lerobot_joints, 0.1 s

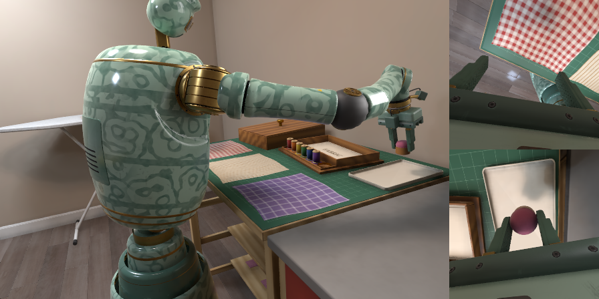R joints 84 44 -57 62 96 -105 52, 669 -418 875, 24 -5 -97, -13 -99 2, 40. L joints 65 79 -37 125 143 -135 94, 397 375 948, 0 0 -100, 0 -100 0, 110. Torso joints 228. Base. Camera -301 -858 1164, 55 79 -26, 80 -59 -8
{"right_j1.pos": 83.6, "right_j2.pos": 44.2, "right_j3.pos": -57.5, "right_j4.pos": 62.2, "right_j5.pos": 95.8, "right_j6.pos": -104.5, "right_j7.pos": 51.9, "right_grip.pos": 36, "left_j1.pos": 64.6, "left_j2.pos": 78.7, "left_j3.pos": -37.4, "left_j4.pos": 125.1, "left_j5.pos": 142.9, "left_j6.pos": -134.7, "left_j7.pos": 93.7, "left_grip.pos": 100, "t1.pos": 228.1, "forward.pos": 0.0, "left.pos": 0.0, "turn_left.pos": 0.0}

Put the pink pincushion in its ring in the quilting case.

{"right_j1.pos": 82.7, "right_j2.pos": 46.3, "right_j3.pos": -58.7, "right_j4.pos": 72.6, "right_j5.pos": 98.5, "right_j6.pos": -108.0, "right_j7.pos": 61.6, "right_grip.pos": 34, "left_j1.pos": 64.6, "left_j2.pos": 78.7, "left_j3.pos": -37.4, "left_j4.pos": 125.1, "left_j5.pos": 142.9, "left_j6.pos": -134.7, "left_j7.pos": 93.7, "left_grip.pos": 100, "t1.pos": 228.0, "forward.pos": 0.0, "left.pos": 0.0, "turn_left.pos": 0.0}
